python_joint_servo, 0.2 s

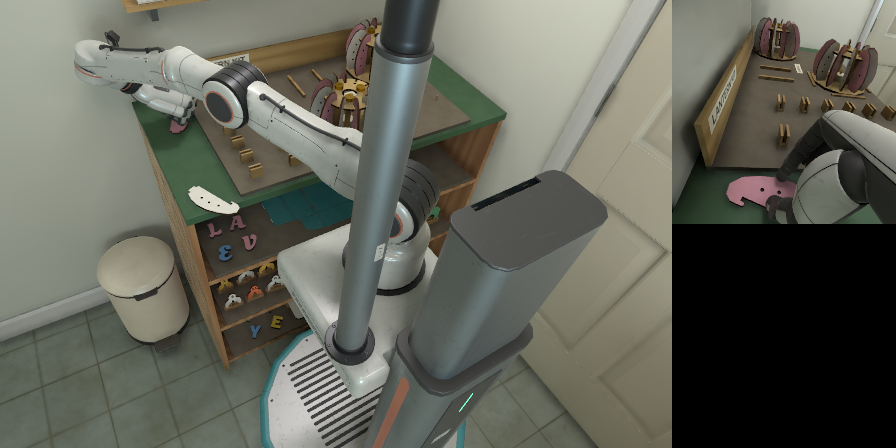R joints -29 71 35 -76 112 118, 789 193 886, 38 -15 -91, -38 -93 -1, 10, tips 21 44 176, 22 88 178, 9 62 91, -14 58 81, -31 59 73. Torso joints 530. Base. Camera -352 417 1699, 54 -38 -75, -51 -86 7
arm.servo_j([-0.498, 1.245, 0.612, -1.321, 1.956, 2.052])
arm.gripper.move(0.010)
arm.move_thumb(0.021, 0.044, 0.176)
arm.move_index(0.022, 0.088, 0.178)
arm.move_middle(0.009, 0.062, 0.091)
arm.move_ring(-0.014, 0.058, 0.081)
arm.move_little(-0.031, 0.059, 0.073)
torso.move(0.530)
base.move(0.000, 0.000, 0.000)

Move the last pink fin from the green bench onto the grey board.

arm.servo_j([-0.499, 1.244, 0.610, -1.323, 1.960, 2.049])
arm.gripper.move(0.000)
arm.move_thumb(0.022, 0.057, 0.173)
arm.move_index(0.024, 0.076, 0.175)
arm.move_middle(0.009, 0.064, 0.089)
arm.move_ring(-0.014, 0.060, 0.080)
arm.move_little(-0.031, 0.060, 0.072)
